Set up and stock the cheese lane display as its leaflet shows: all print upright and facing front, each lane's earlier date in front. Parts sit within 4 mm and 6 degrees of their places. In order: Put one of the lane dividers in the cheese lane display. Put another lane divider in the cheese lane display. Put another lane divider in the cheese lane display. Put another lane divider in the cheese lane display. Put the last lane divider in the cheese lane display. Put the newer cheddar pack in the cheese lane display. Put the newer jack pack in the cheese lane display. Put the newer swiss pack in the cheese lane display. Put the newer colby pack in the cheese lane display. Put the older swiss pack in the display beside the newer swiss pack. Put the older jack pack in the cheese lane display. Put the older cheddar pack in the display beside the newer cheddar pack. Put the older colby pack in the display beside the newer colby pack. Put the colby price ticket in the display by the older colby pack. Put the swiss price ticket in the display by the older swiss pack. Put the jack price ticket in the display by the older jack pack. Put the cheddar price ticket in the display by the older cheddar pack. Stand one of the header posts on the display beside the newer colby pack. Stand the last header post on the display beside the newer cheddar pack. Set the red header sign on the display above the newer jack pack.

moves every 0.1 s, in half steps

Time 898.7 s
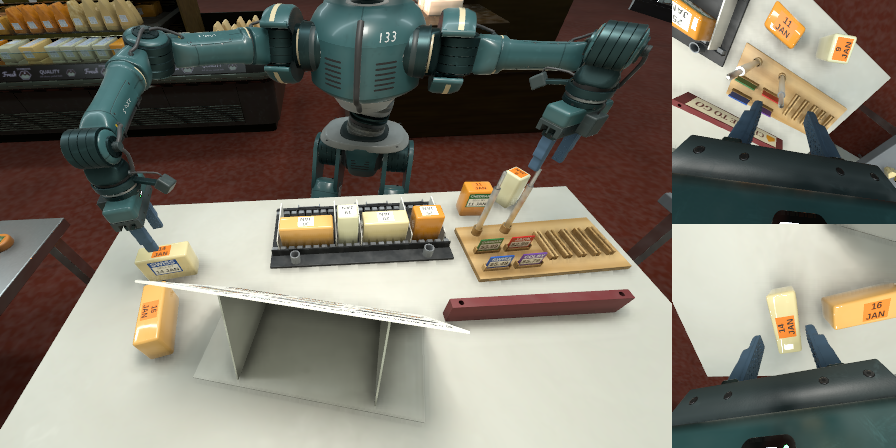C547 R402622353501600501524500403057e398554427 L606595378500600500591500541057e648564435

R494512498499508502500
hold
hold
R501516498
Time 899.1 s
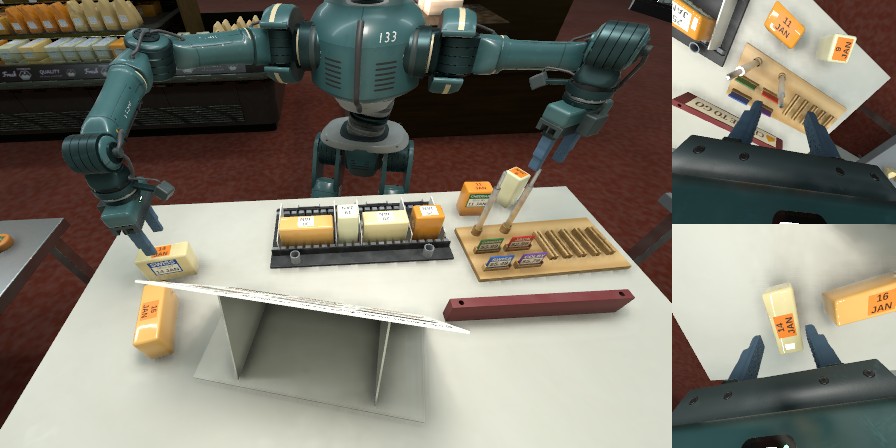C547 R401624353500600500520500402057e398555427 L606595378500600500591500541057e648564435

R501534496
R501550496
R499554498
R500550500
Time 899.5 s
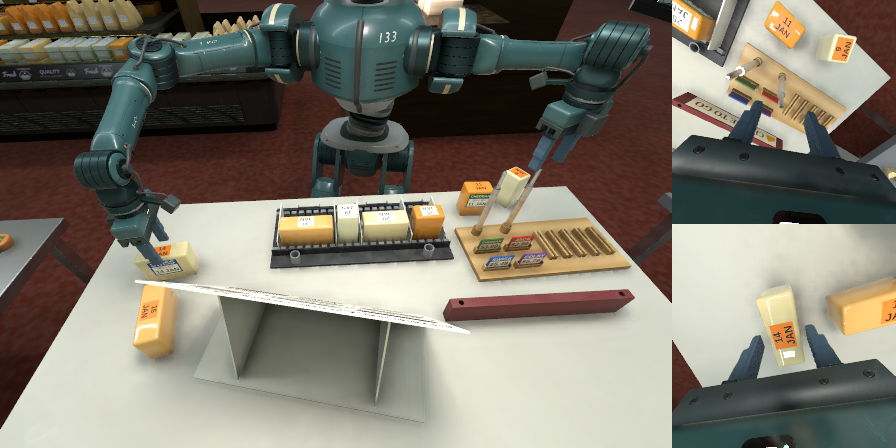C547 R401633352500600500520500402057e399559425 L606595378500600500591500541057e648564435

R500536500e504512495
R500518500e503500497
R500506500500502500500
hold
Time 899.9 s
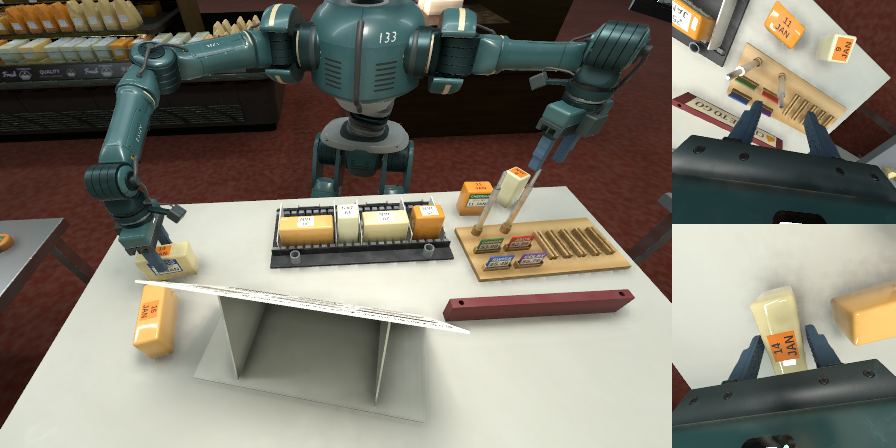C547 R401638352500600500520500402057e400560424 L606595378500600500591500541057e648564435

hold
R500500500500500500496
hold
R500500500500500500496
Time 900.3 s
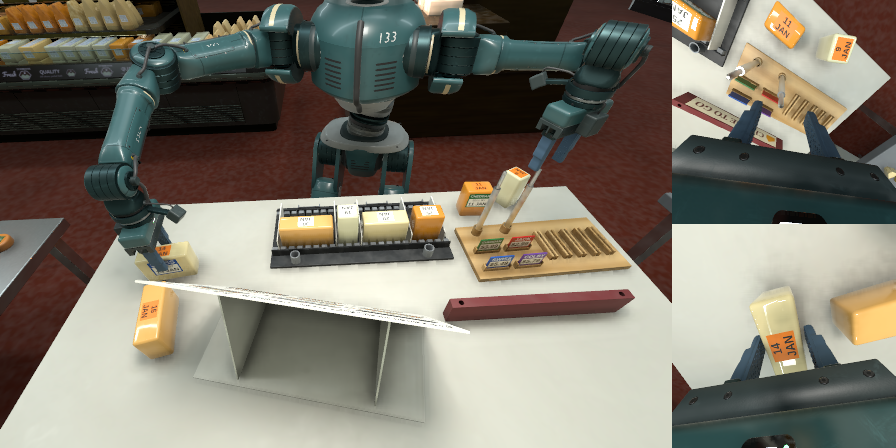C547 R401638352500600500519500402053e400560424 L606595378500600500591500541057e648564435

hold
R499500502500500500496
hold
R500500500500500500496
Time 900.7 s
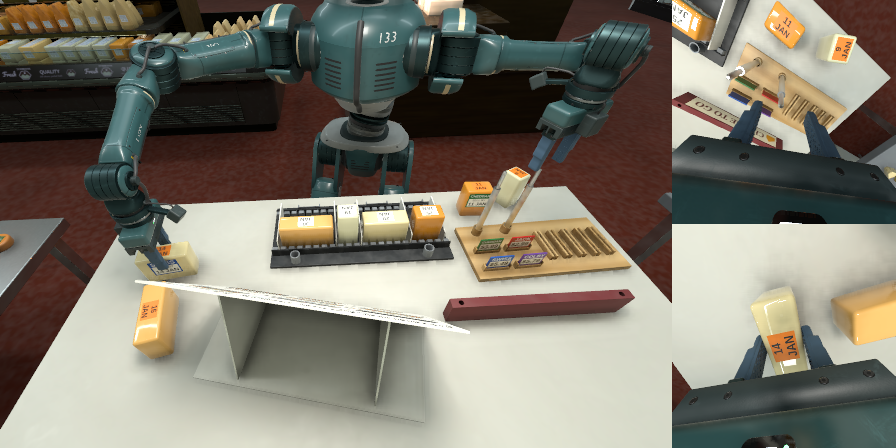C547 R401638353500600500519500402046e400560424 L606595378500600500591500541057e648564435

hold
R500500500500500500496
hold
R500496500
R500484500
R506466500500496500500
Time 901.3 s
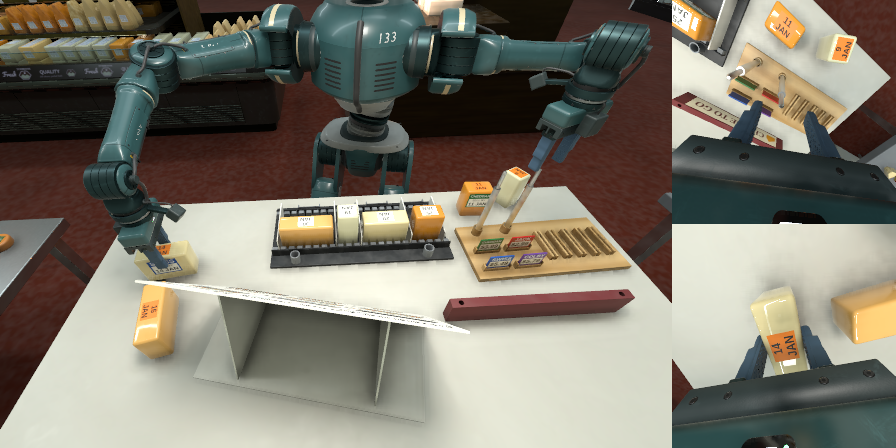C547 R401636353500600501520501402045e400560425 L606595378500600500591500541057e648564435

R532442499498480499500
R559428499500464500500
R584432500500448500500
R597446503500440500500
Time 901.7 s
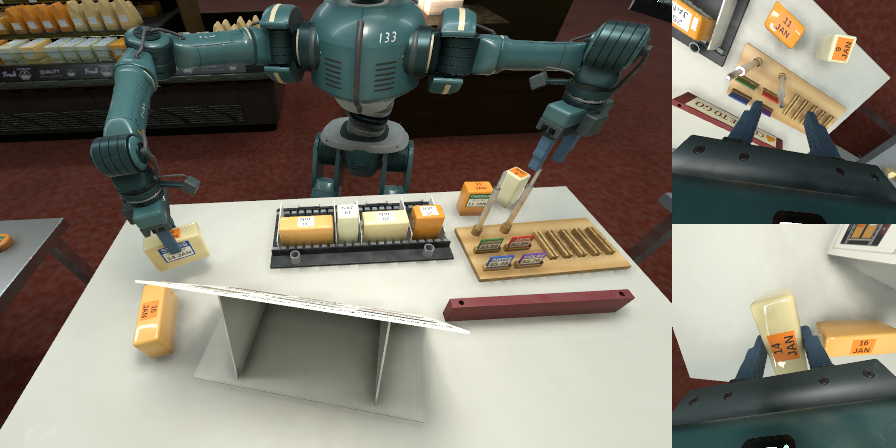C547 R414623353500600500547500412045e400554426 L606595378500600500591500541057e648564435

R603456504500434500500
R605458507500434500500
R606460509500434500500
R605462511501432498500
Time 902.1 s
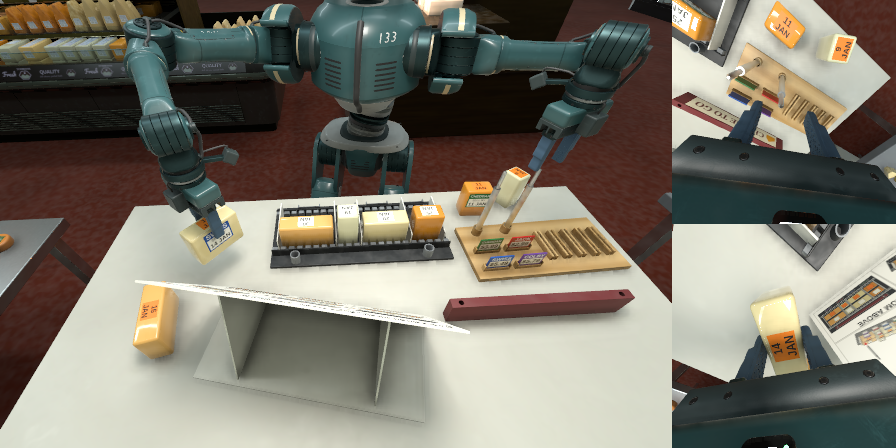C547 R436615355500600500583500444045e403549423 L606595378500600500591500541057e648564435

R604464515502430499500e528476477
R605466520500432500500e530476476
R606468522500432500500e533480475
R606468524500430500500e535482473
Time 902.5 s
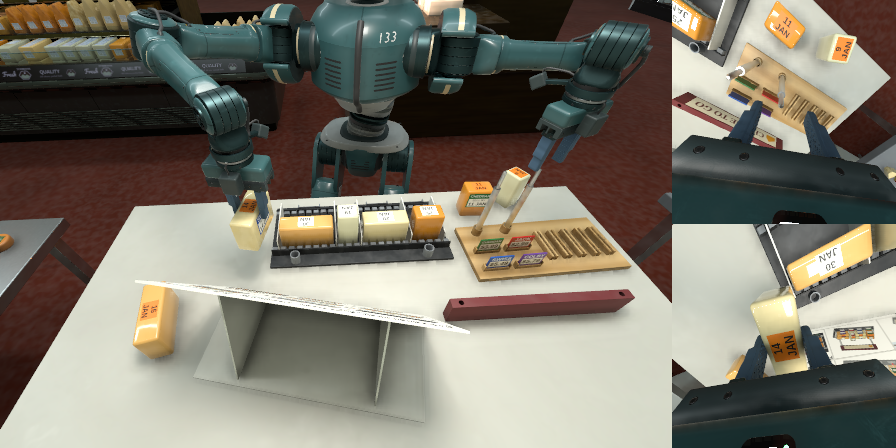C547 R458608359500600500600500491045e409545418 L606595378500600500591500541057e648564435

R605472526500430500500e540484471
R606474530500430500500e542486471
R605478534500428500500e547488470
R604478536500428500500e549488471
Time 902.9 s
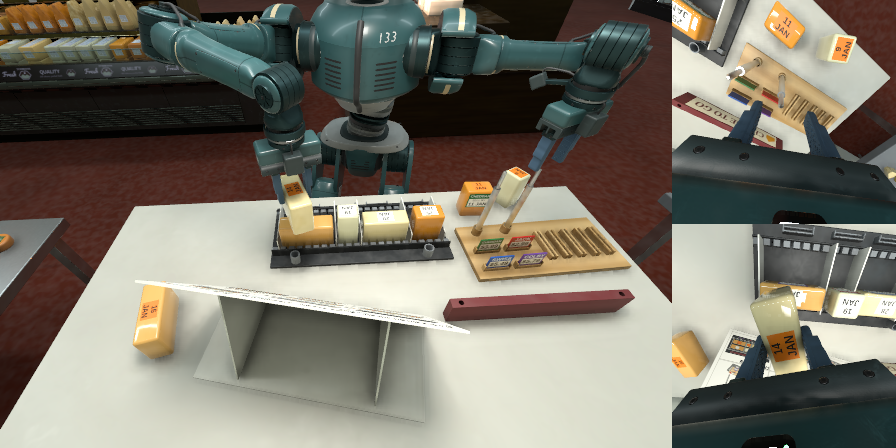C547 R480604366500600500590500543045e418542412 L606595378500600500591500541057e648564435

R603482540502430501500e553490470
R602484542502430501500e557492471
R602488544501428498500e561494473
R601488547501428498500
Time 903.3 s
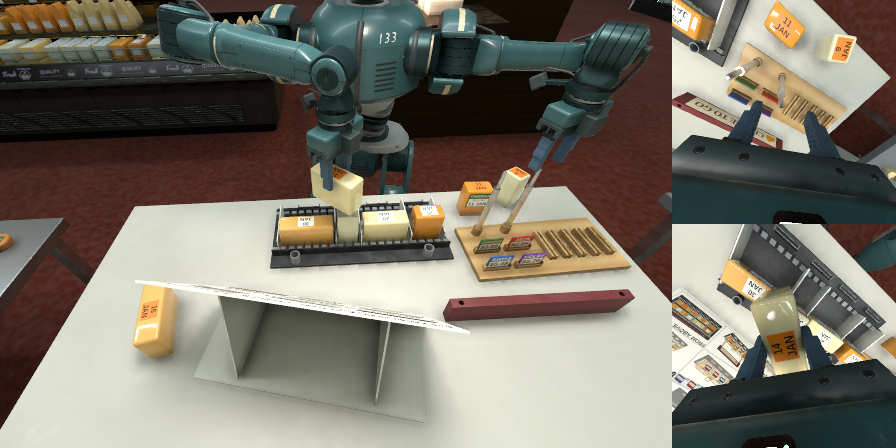C547 R501601375500600500557500582045e430540406 L606595378500600500591500541057e648564435

R599492551500430500500
R597496553500430500500
R593502551500432500500
R583510549500438500500
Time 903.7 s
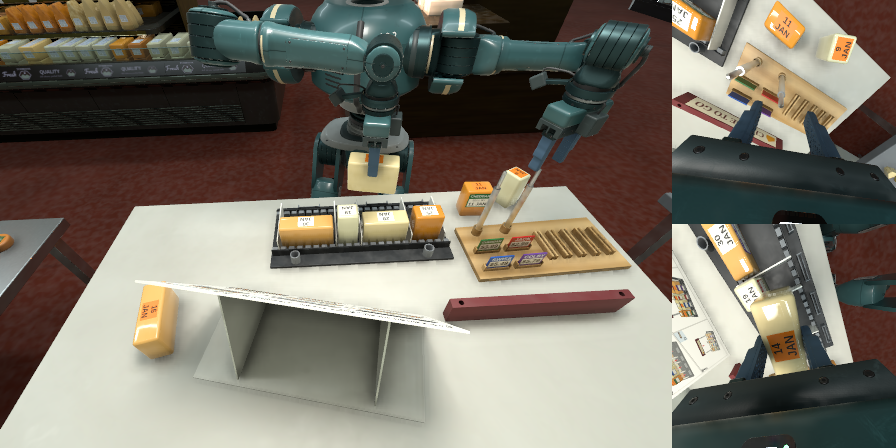C547 R521601387500600500510500599045e445540401 L606595378500600500591500541057e648564435

R558520535500458500500
R530524518500478500500
R509518505
R501506502
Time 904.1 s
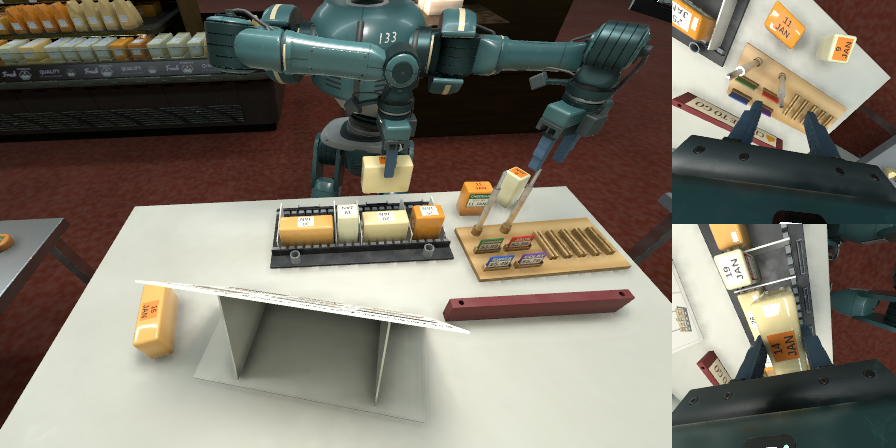C547 R527605390500600500495500600045e452543399 L606595378500600500591500541057e648564435

R499498502500500500500
hold
R500498500
R498506499502500499500
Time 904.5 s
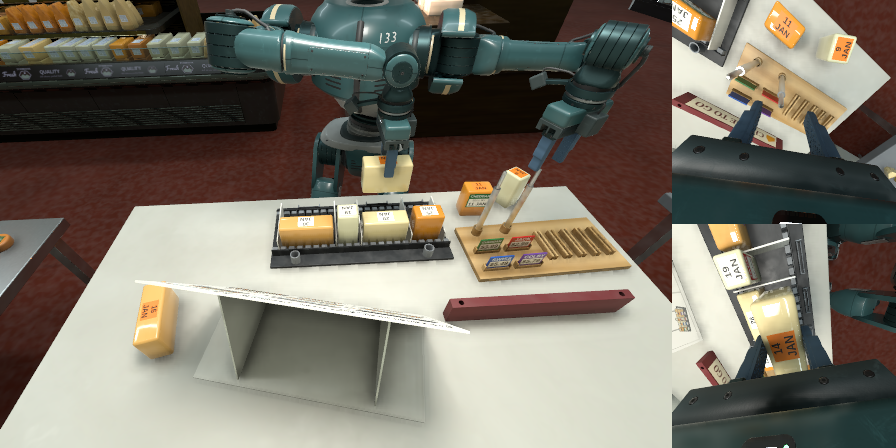C547 R527605391500600500495500600045e452543399 L606595378500600500591500541057e648564435

R498518501
R498534501
R499544502
R499552502
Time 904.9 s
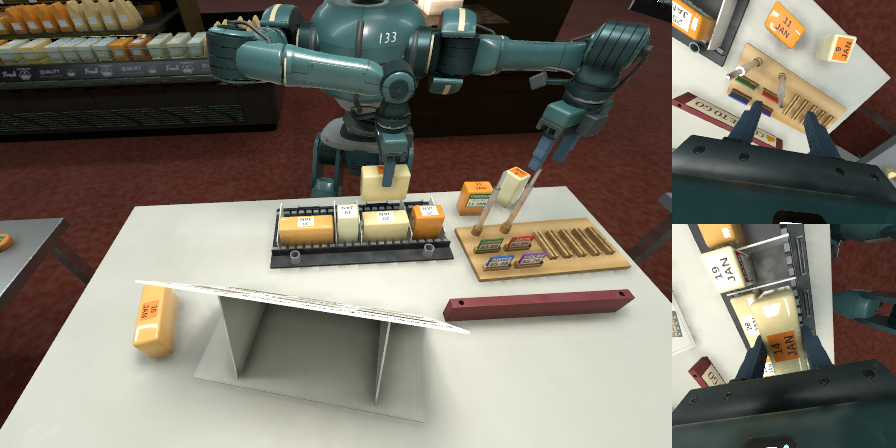C547 R527613391501600501495499600045e452547398 L606595378500600500591500541057e648564435

R499554502
R500554500
R500552500
R498552499
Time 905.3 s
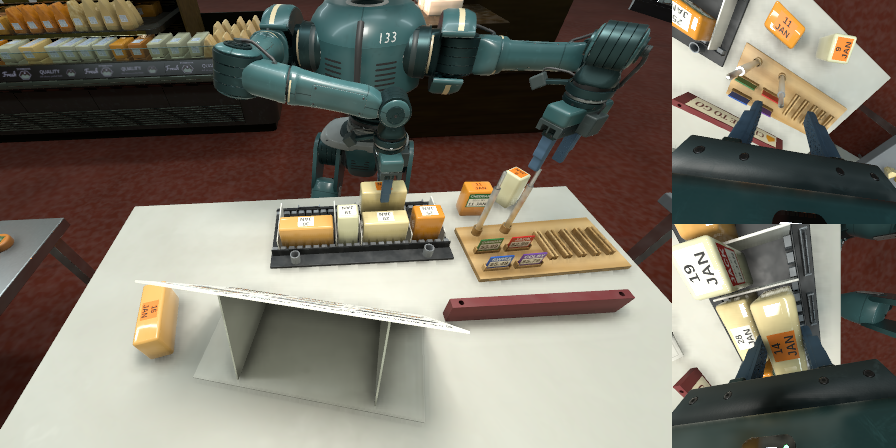C547 R527625391501600501495499600045e453553397 L606595378500600500591500541057e648564435

R500550500
R500540500
R500528500
R498520499
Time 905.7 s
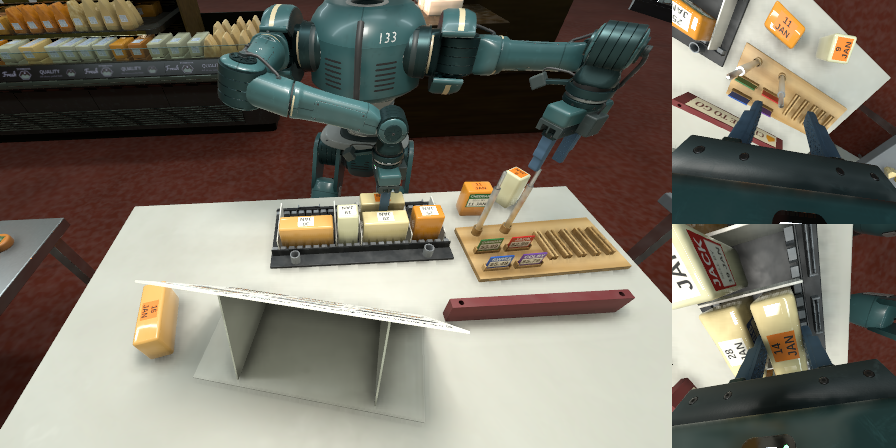C547 R527633391501600501495499600045e454558396 L606595378500600500591500541057e648564435

R500516500
R500508500
hold
hold
R500504500500500500510
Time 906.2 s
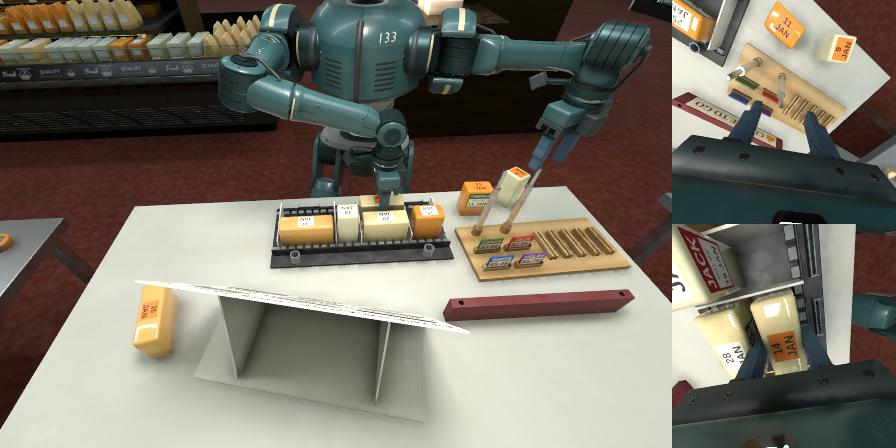C547 R527634391501600501495499600045e454559396 L606595378500600500591500541057e648564435

R500504500500500500504
hold
R500500500
hold
hold
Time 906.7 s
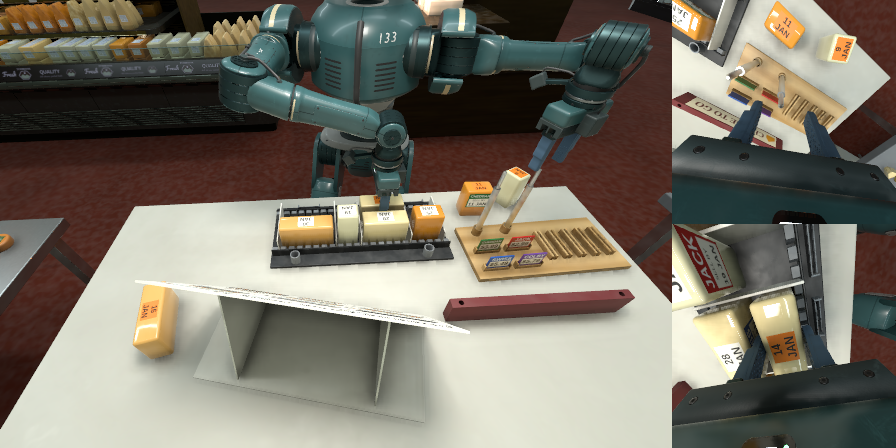C547 R527635391501600501495499600049e454559396 L606595378500600500591500541057e648564435

R500492500 L500494500
R500476500 L500482500
R500456500e497468503 L500464500
R499442502 L500444500
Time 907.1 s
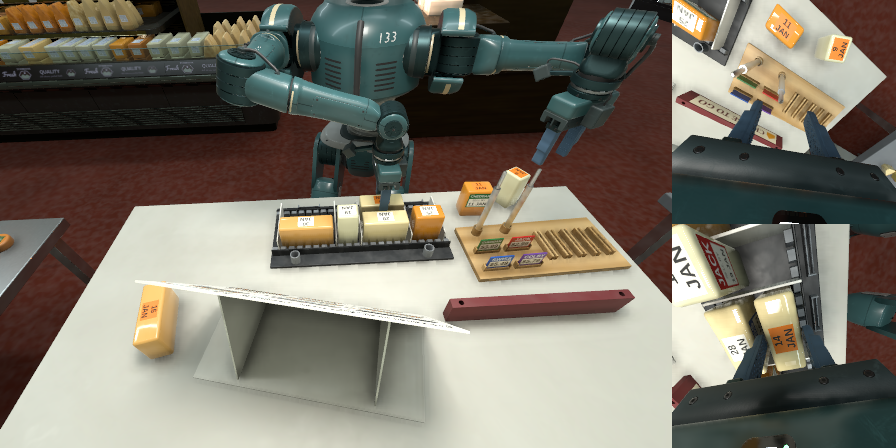C547 R527629391501600501495499600049e453556396 L606590378500600500591500541057e648563434

R481436507500498500500 L500454500
R448436513500494500500 L500490500
R418444521500490500500 L498514499
R400460526502486501500
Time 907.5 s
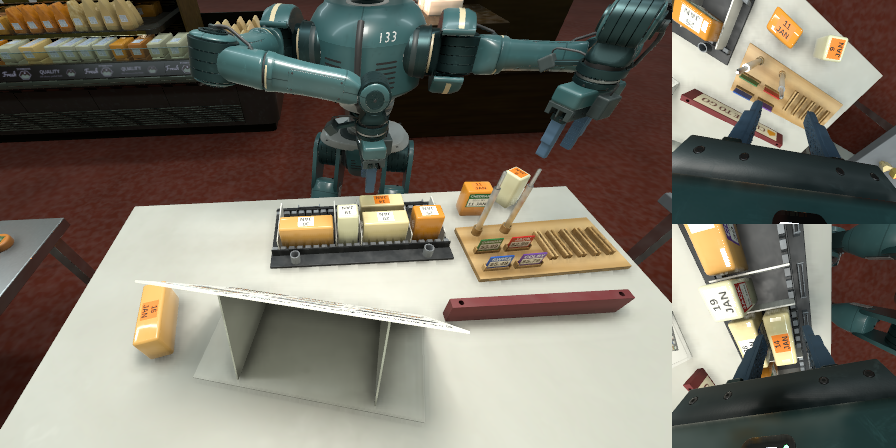C547 R514616394501600500490500599049e443548399 L606587378500600500591500541057e648563432

R394470530502484501500 L499504502
R391476529502484501500
R391476529500484500500
R391476529500486500500
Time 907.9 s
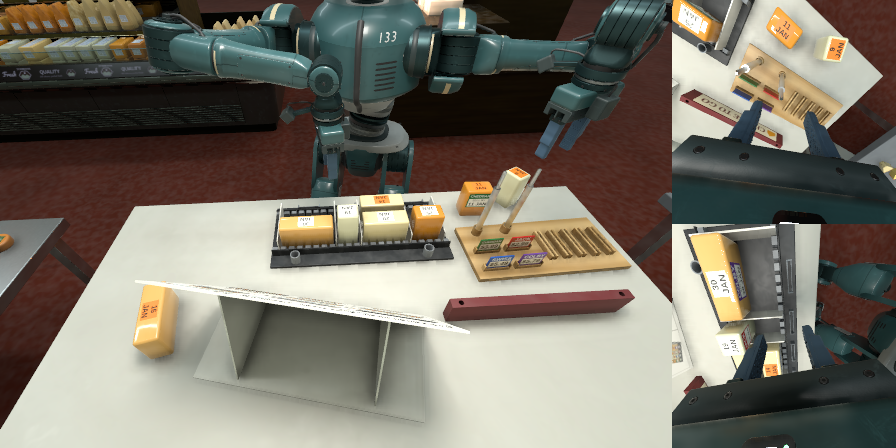C547 R492611399501600500478500598049e420546409 L606587378500600500591500541057e648563433

R391476529502486501500
R391476529502486501500e405500592
R389476529502484501500e412502603
R390476531502484501500
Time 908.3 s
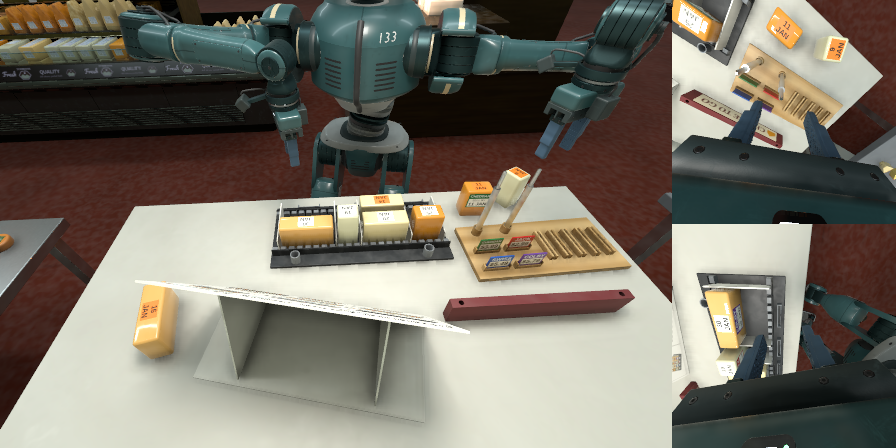C547 R469606405501600500468500595049e399546428 L606587378500600500591500541057e648563433

R390476531501484502500
R389476529499484502500
R389474527500486500500
R389476529502486501500
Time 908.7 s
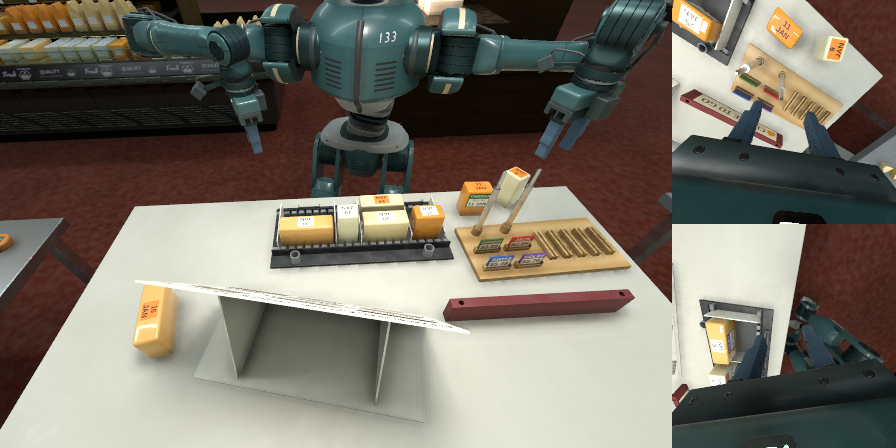C547 R446601411501600500458501591049e386552453 L606587378500600500591500541057e648563432

R389476529502484501500
R389476529500484500500
R389476529499484502500
R389476527499484502500
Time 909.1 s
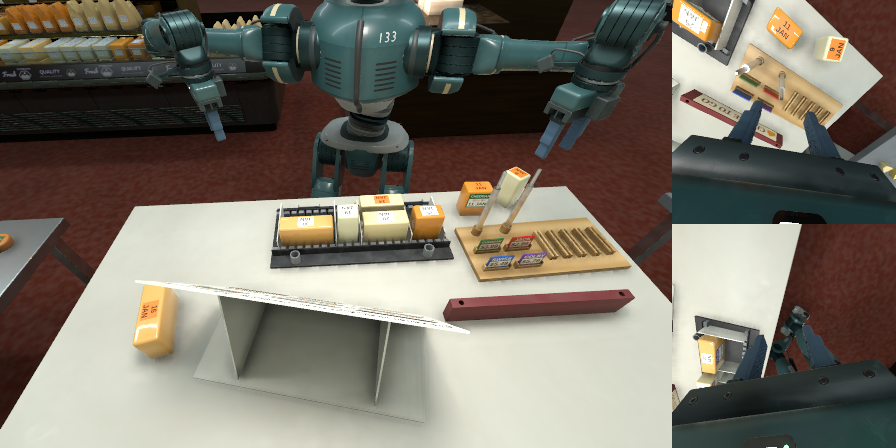C547 R423596417501600500448501585049e383559476 L606587378500600500591500541057e648563432

R389480527502486501500
R389486527502486501500
R409498523499488502500
R441514515499492502500
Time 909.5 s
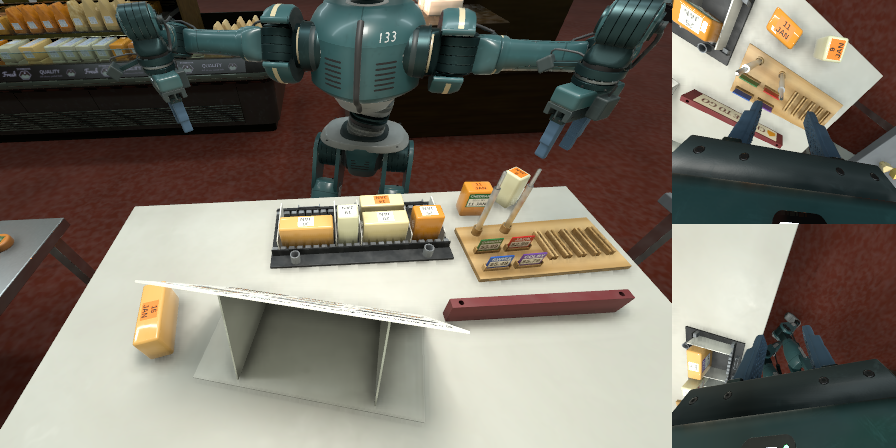C547 R403593422501600499440501580049e384564489 L606587378500600500591500541057e648563432

R469518507
R487512500 L501500498
hold
hold
hold
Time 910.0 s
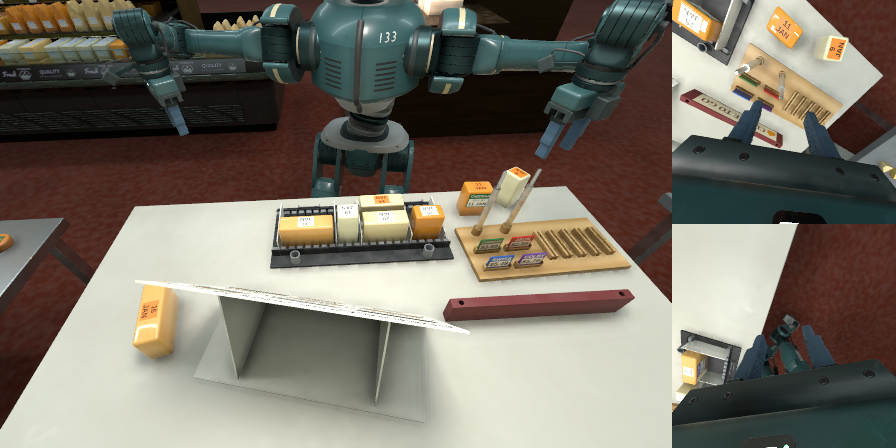C547 R400596422500600500440500580049e385565492 L606587378500600500591500541057e648563432

B499498505
B498494518
B496489537
B494484552
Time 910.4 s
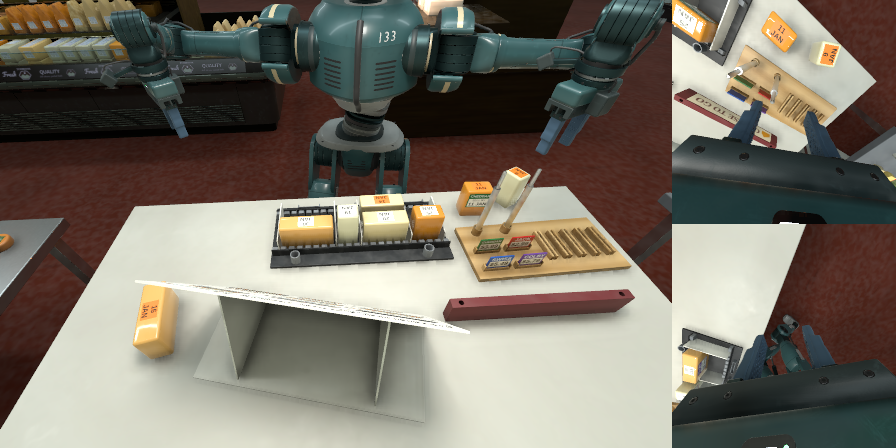C547 R401596417500600500436500577049e382565486 L609587384500600500589500545057e648563440

B492481561
R499500502 B493480562
B494483555
B496487540
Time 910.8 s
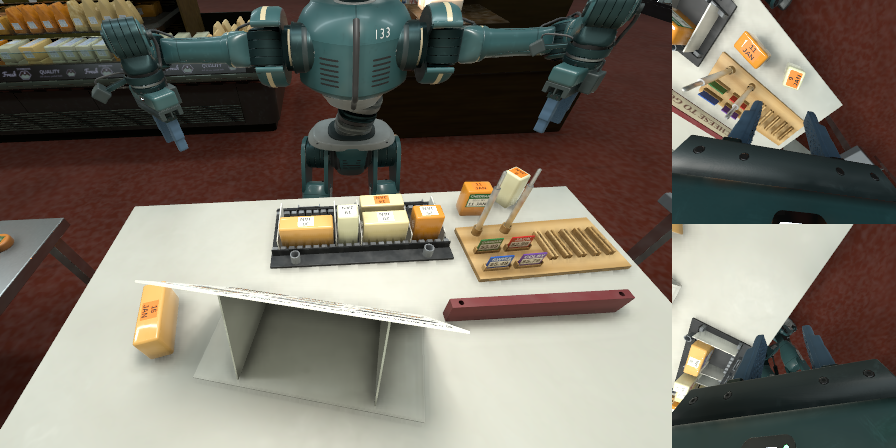C547 R405596402500600500423500564049e375565466 L616587405500600500580500560057e644563467

B497494520
hold
hold
hold
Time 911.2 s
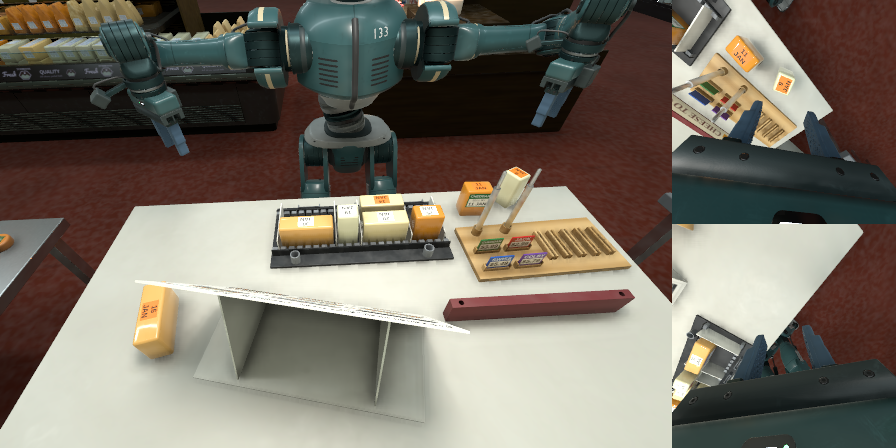C547 R406596399500600500421500562049e374565463 L617587410500600500578500563057e643563473

hold
hold
hold
L500506500500504500500
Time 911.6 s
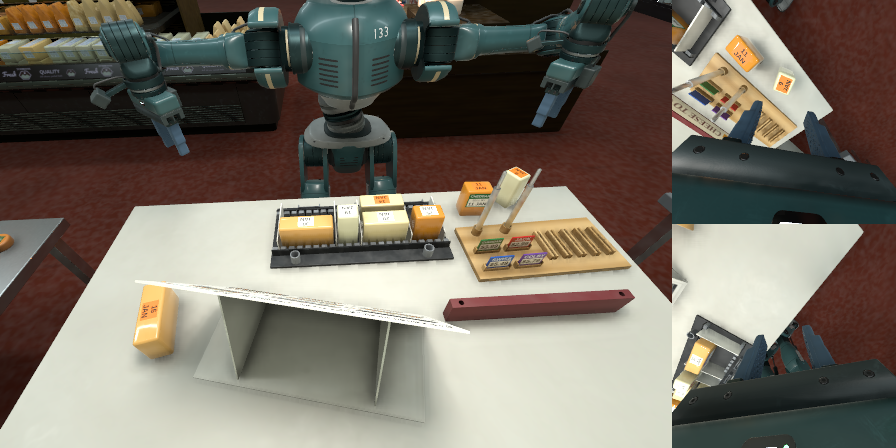C547 R406596399500600500421500562049e374565463 L617587409500600500578500563057e643563473

L500518500500508500500
L500554500500514500500
L500588500500516500500
L502608501500518500500
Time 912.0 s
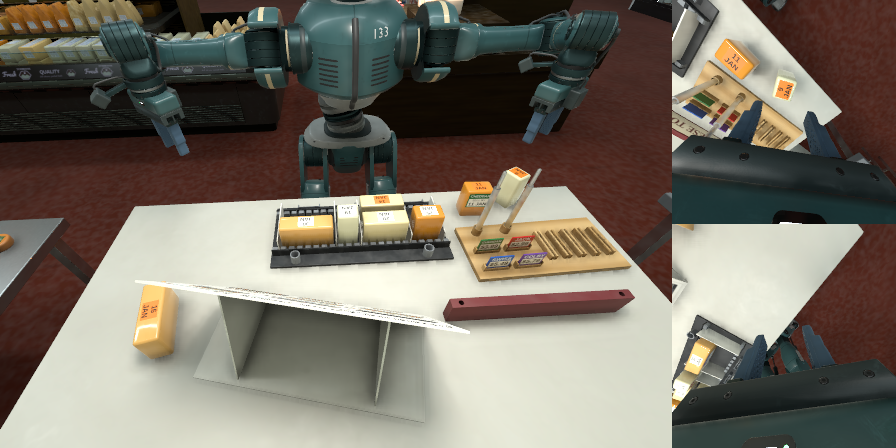C547 R406596399500600500421500562049e374565463 L617601409500600500584500555057e643564476

L502604501500516500500
L500580500500510500500
L500552500
L500526500498502499500
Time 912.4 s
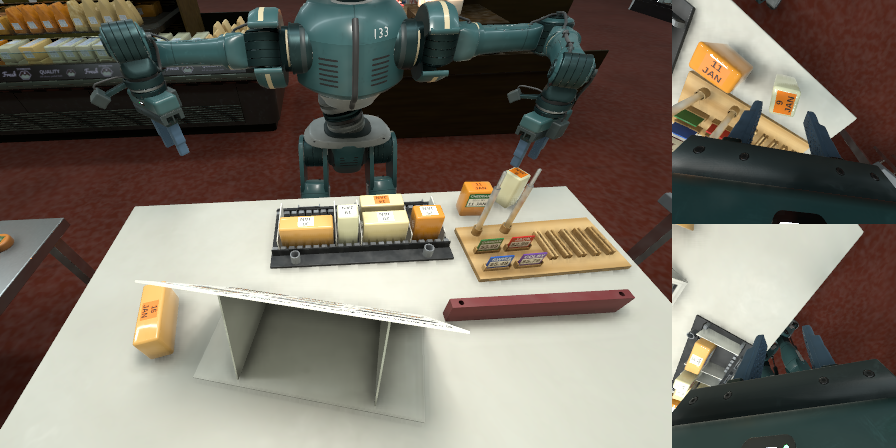C547 R406596399500600500421500562049e374565463 L617616409500600501587500549057e643564479

hold
hold
hold
hold
L502514499500498500500
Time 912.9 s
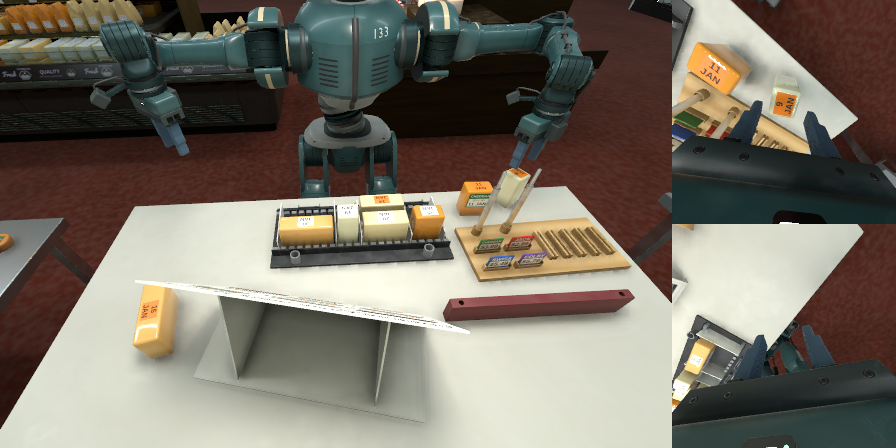C547 R406596399500600500421500562049e374565463 L617616409500600500587500549057e643564480

L503532497
L502550499
L500556500
L500548500
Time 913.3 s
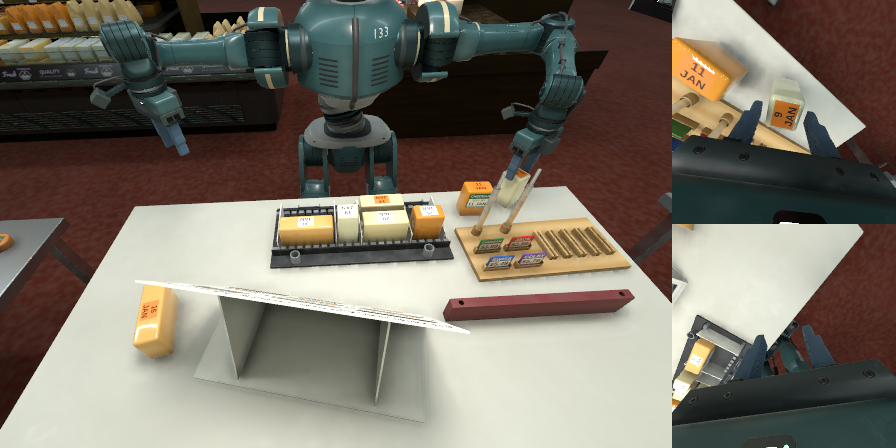C547 R406596399500600500421500562049e374565463 L617625409500600500587500549057e643564479

L500534500
L500518500
hold
hold
hold
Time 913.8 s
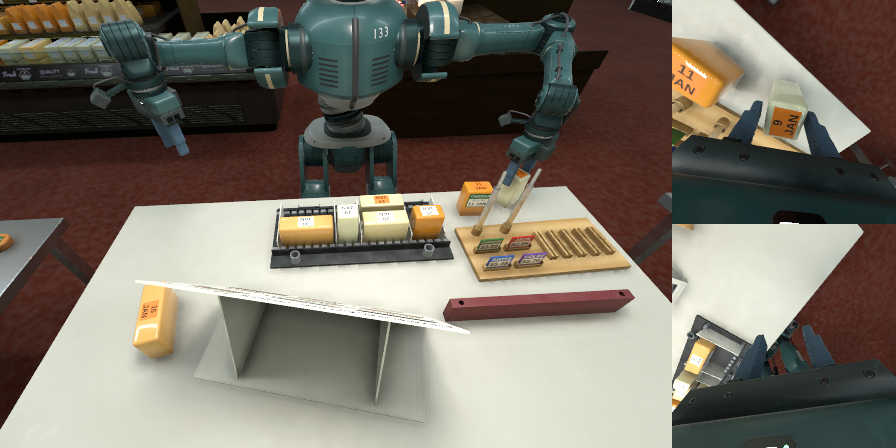C547 R406596399500600500421500562049e374565463 L617630409500600500587500549057e643564478

L500500500500500500496
hold
L500500500500500500496
hold
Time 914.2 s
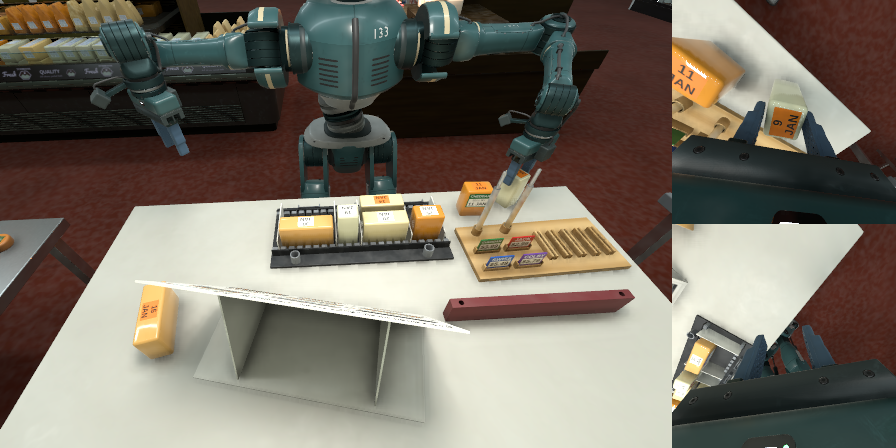C547 R406596399500600500421500562049e374565463 L617630409500600500587500549050e643564478

L500500500500500500496
hold
L500500500500500500496
hold
L500500500500500500496
hold
L500490500
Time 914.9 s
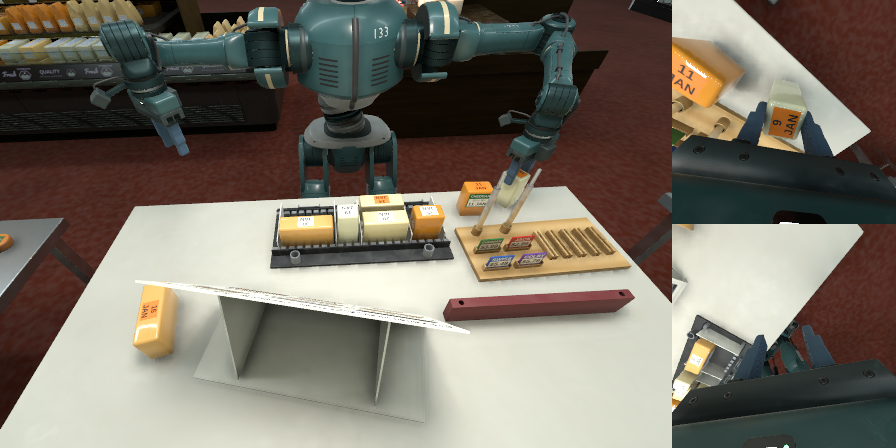C547 R406596399500600500421500562049e374565463 L617630409500600500587500549045e643564478

L500474500
L494446498500498500500
L487416496500496500500
L473398494500492500500
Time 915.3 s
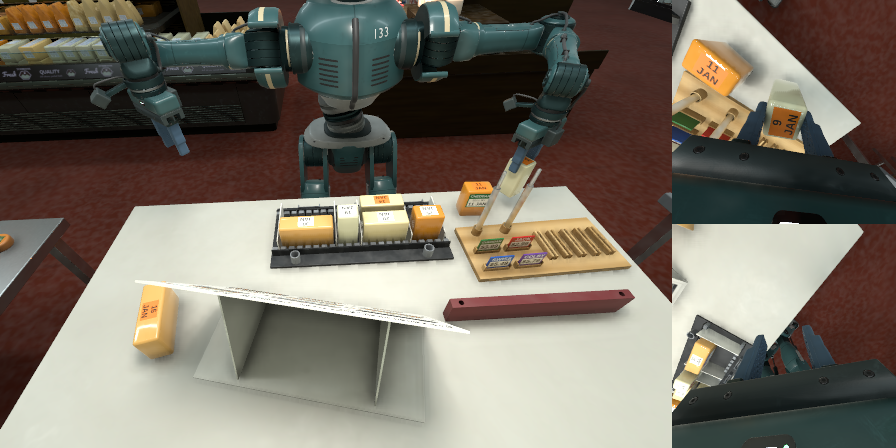C547 R406596399500600500421500562049e374565463 L616617408500600500586500551045e643563479

L454398492500488500500
L435410488500482500500
L417424485500478500500
L405440483500474500500
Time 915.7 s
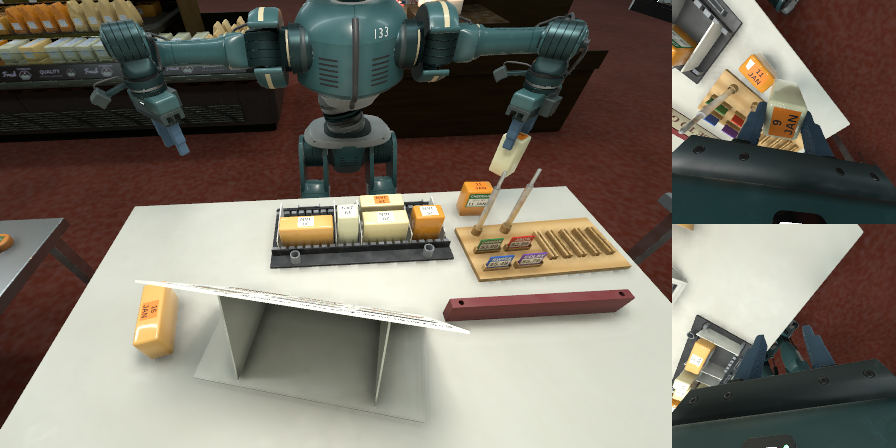C547 R406596399500600500421500562049e374565463 L601599406500600500578500562045e643563467

L397454481500472500500e486480402
L391468481500470500500e480472395
L389478481498468499500
L387488480499468502500
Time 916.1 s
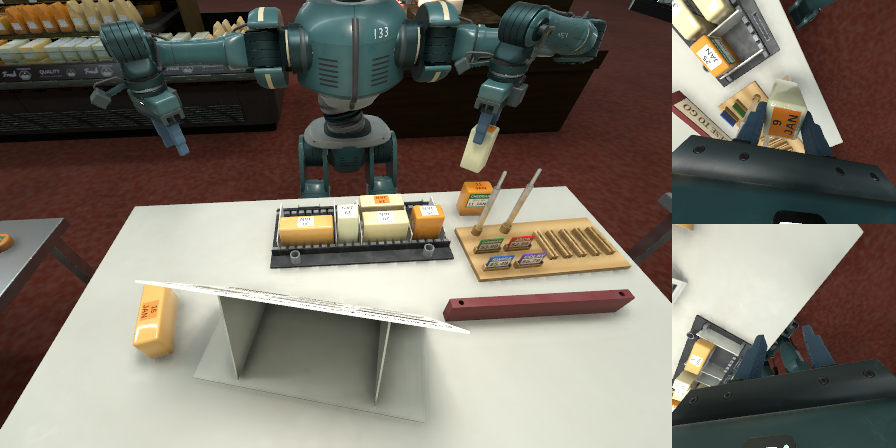C547 R406596399500600500421500562049e374565463 L578593402501600500563500578045e639558445

L387494480499468502500
L387498480499468502500
L387498480500468500500e430470401
L385498479500468500500
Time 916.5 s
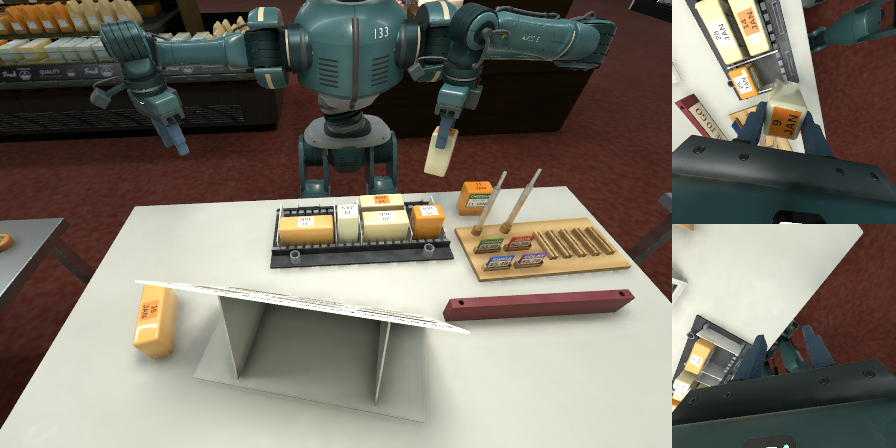C547 R406595399500600500421500562049e374565463 L555592398501600501544499590045e626553423

L387500480498468499500
L387500480498468501500
L387498480498468501500
L387498480499468502500e398478444
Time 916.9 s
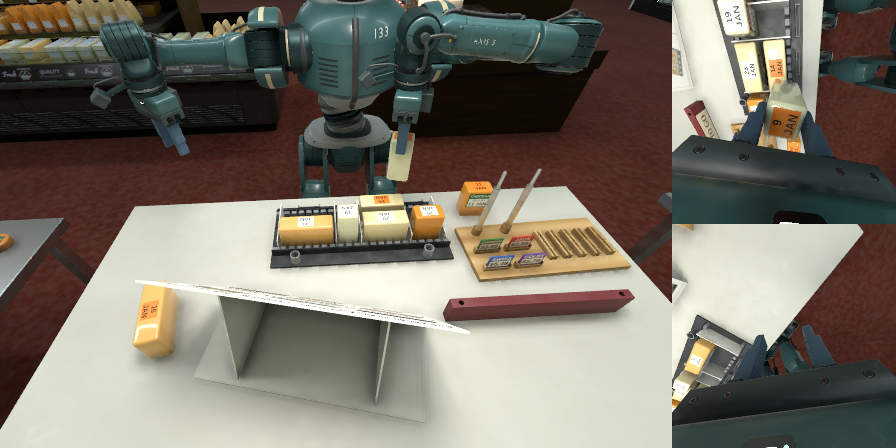C547 R406596399500600500421500562049e374565463 L531592393501600500522500597045e606549405

L387500480499468502500e397478454
L387502480499468502500e395482462
L391508479498468501500e394488470
L413516484498474501500e414496480
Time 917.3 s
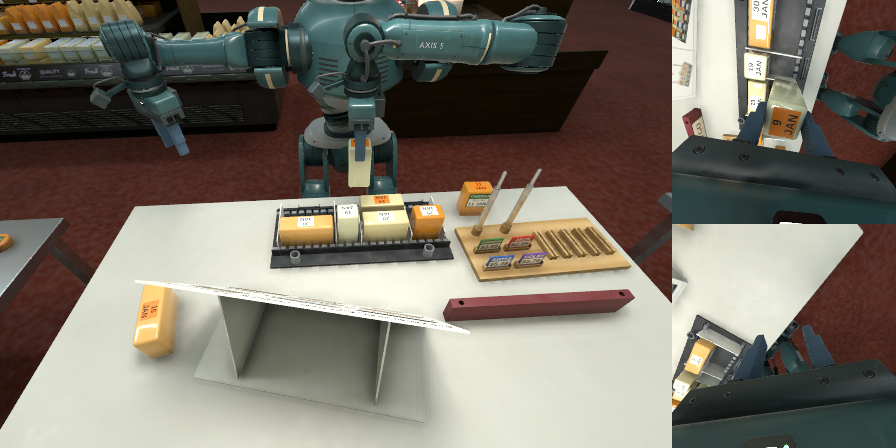C547 R406596399500600500421500562049e374565463 L508594389500600500500500600045e584545397

L447524490499484502500
L476522495
L493512496500498500500
L499502498
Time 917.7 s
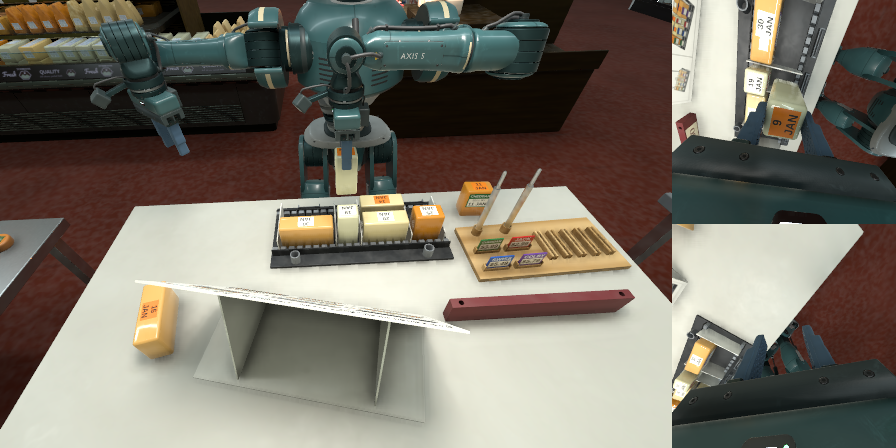C547 R406596399500600500421500562049e374565463 L502598388500600500495500600045e577546395

hold
hold
L501506502499500502500
L503518505501500502500
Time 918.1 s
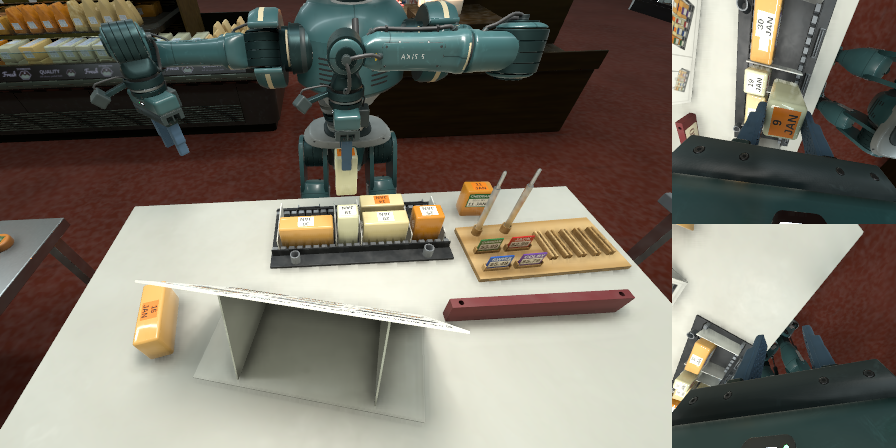C547 R406596399500600500421500562049e374565463 L502599388499600500495500600045e577546395

L503534505
L501546502
L500552500
L500554500500502500500
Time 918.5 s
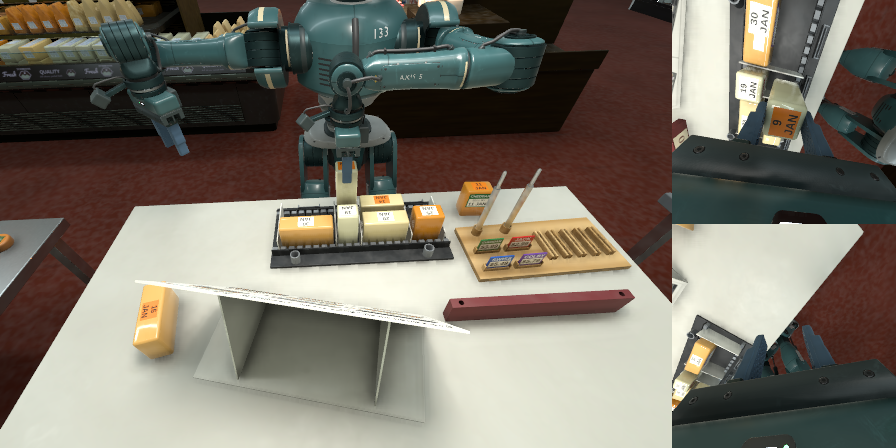C547 R406596399500600500421500562049e374565463 L503609389499600501495499600045e578552394

L500554500
L500554500
L499554502e499520498
L501552502
